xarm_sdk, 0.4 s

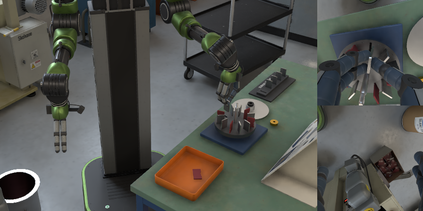R 398 -283 73, 27 -5 -96, 96 -9 27, 126, tips 0 -75 146, 12 74 147, -12 74 147. L 346 343 123, 4 -9 -100, -41 91 -9, 0, tips 0 8 145, 12 -7 146, -12 -8 146. Base. Camera 1739 -213 1084, -82 17 -55, 21 98 0
right.set_servo_cartesian([397.5, -282.5, 73.2, 164.3, 1.3, 84.5])
right.set_gripper_position(850)
right.move_thumb(0.0, -74.9, 145.6)
right.move_index(11.5, 73.7, 146.7)
right.move_middle(-11.5, 73.7, 146.7)
left.set_servo_cartesian([346.3, 342.9, 122.6, -174.6, 0.0, -155.7])
left.set_gripper_position(0)
left.move_thumb(0.0, 7.8, 144.7)
left.move_index(11.5, -7.4, 146.3)
left.move_middle(-11.5, -8.3, 146.0)
base.move(0.0, 0.0, 0.0)

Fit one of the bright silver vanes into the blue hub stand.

right.set_servo_cartesian([397.7, -282.4, 73.1, 164.3, 1.3, 84.5])
right.move_index(11.5, 73.6, 146.8)
right.move_middle(-11.5, 73.6, 146.8)
left.set_servo_cartesian([349.3, 337.9, 113.0, -173.5, 0.1, -154.7])
left.move_thumb(0.0, -5.5, 138.0)
left.move_index(11.5, 4.8, 140.9)
left.move_middle(-11.5, 2.6, 140.9)
base.move(0.1, -0.1, 0.0)
